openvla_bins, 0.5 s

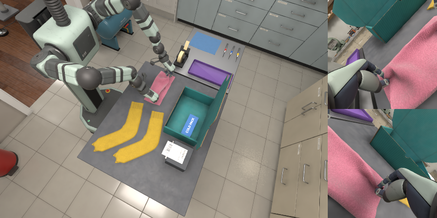R -62 -59 1046, -1 35 94, 90 42 -15, 0, tips 13 33 103, 14 46 104, 6 38 53, -9 36 47. L 31 -229 1139, -10 53 84, -90 -42 15, 0, tips 13 -35 102, 14 -48 104, 5 -37 53, -8 -36 47. Base. Camera 929, 5 -44 -89

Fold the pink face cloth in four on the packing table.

129 128 128 128 128 128 31 127 116 130 126 139 131 128 127 132 128 127 134 128 128 128 128 128 128 31 128 139 130 127 120 130 128 129 133 128 130 134 128 128 128
